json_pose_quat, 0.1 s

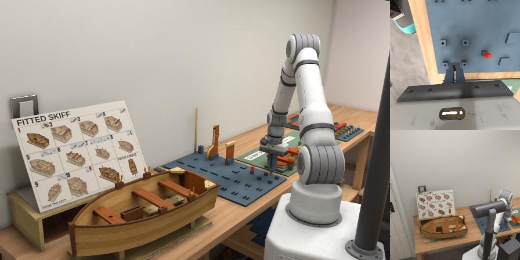R 258 -445 51, 1 0 -100, 96 -27 1, 4. Camera 46 1097 698, 33 -89 -30, -93 -36 4
{"arm": {"position": [0.258, -0.445, 0.051], "rotation": [0.003, 0.797, 0.604, 0.001], "gripper": 0.004}}

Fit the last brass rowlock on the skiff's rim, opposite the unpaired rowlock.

{"arm": {"position": [0.264, -0.422, 0.075], "rotation": [0.003, 0.798, 0.603, 0.001], "gripper": 0.000}}
